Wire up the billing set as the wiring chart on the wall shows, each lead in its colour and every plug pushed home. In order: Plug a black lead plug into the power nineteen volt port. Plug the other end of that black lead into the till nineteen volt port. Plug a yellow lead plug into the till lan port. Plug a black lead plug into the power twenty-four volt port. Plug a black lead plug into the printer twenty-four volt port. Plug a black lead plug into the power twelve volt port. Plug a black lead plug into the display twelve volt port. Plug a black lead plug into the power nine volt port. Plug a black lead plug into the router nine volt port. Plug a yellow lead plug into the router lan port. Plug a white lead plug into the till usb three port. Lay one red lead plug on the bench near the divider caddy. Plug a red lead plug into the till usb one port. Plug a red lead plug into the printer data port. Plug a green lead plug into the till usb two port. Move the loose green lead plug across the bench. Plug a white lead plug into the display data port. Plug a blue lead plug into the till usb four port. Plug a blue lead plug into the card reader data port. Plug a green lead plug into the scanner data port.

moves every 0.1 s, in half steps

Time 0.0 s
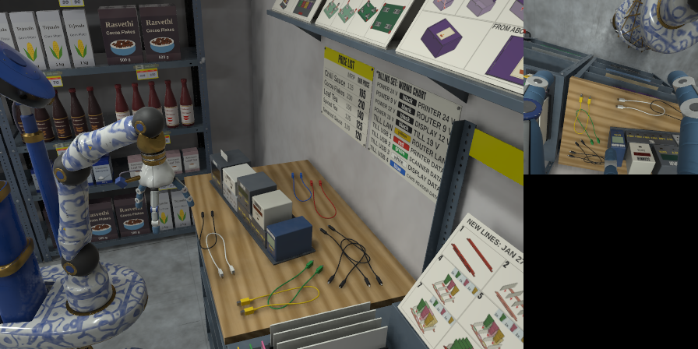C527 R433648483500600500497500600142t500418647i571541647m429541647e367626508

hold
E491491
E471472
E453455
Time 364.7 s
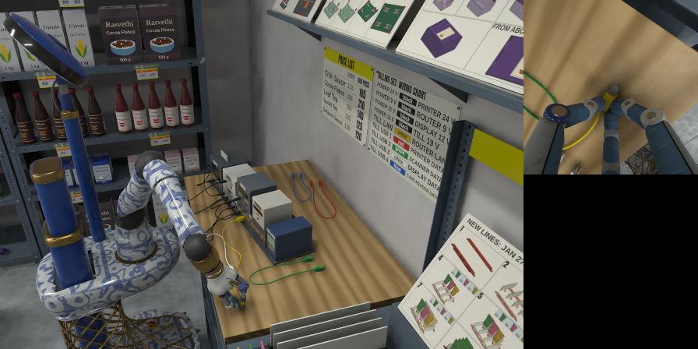C527 R479729483537592514414540468006t500484647i507505647m493505647e414639536

R502506501500500500500i499496499m503496498
hold
R504504500499500502500
R508502502495500515500
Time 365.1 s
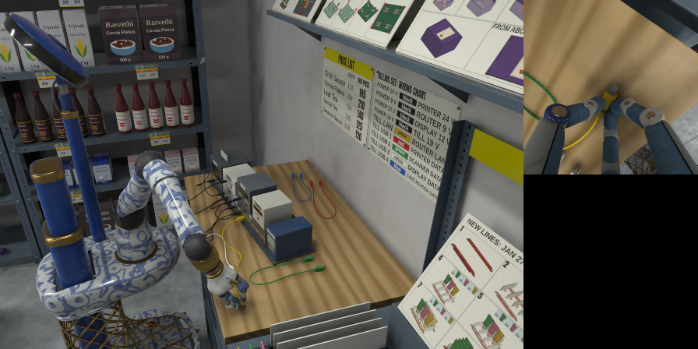C527 R479729483536592513414539468006t500483647i507504647m493504647e414639536

R511498505490500531500
R514498507487500536500
R514500507484500537500
R515500505484500537500
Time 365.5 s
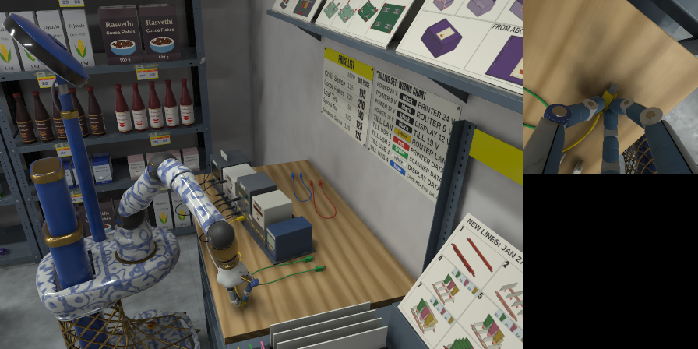C527 R481727484511599504407512465006t500483647i508503647m494504647e422643541

R515502505486500538500
R514504507486500538500
R514504507485500535500t500499498i499501498m499501499
R514506507487500532500i498502498m498501499
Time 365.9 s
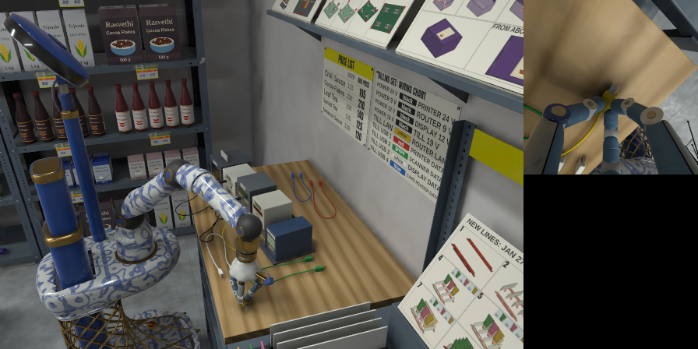C527 R483727484485599494408484465007t500483646i508504647m493504646e433651544

R513506506490500526500t500499497i498502497m497501499
R511502505494500517500i498501498
R508500502t500501499i499499500m499498500
R510498503t500501501i500499501m500496501
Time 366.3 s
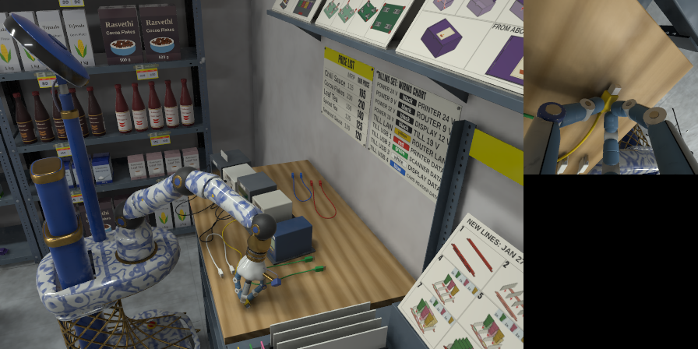C527 R485727485475597491410474466008t500483644i506505645m491505646e439657544

R511496505t500500502m503495501
R511500505t500500502i500499501m506494500
R507504503501500498500m504499500
R504506500505500485500m501502499
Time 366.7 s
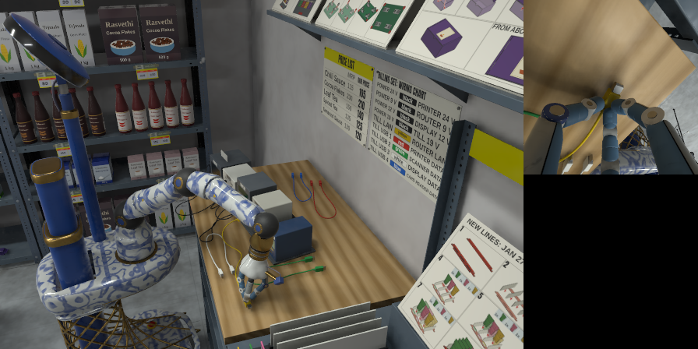C527 R487727486477597492409476466006t500483646i508505647m495503647e440658544

R501508498512500475500m499503498
R500506496522502477500m498503498
R500504496529502485500i499498499m499502499
R501504498521500493500i499497500m500500501
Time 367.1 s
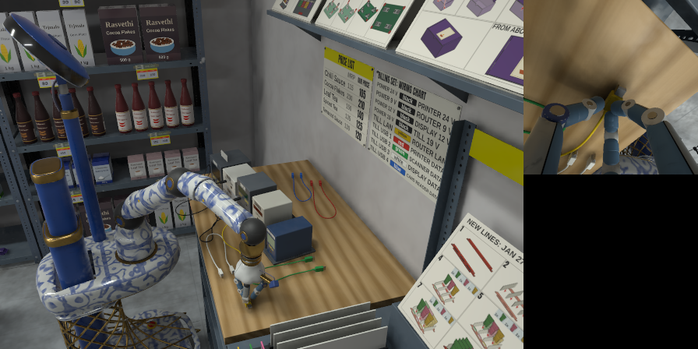C527 R487727485491599507407494465007t500483647i506505646m492506646e435656539

R500504500508500497500i501495500
Ri502496501
R500504500i504497502m502499500
R500506500501500498500i503500502m501499500
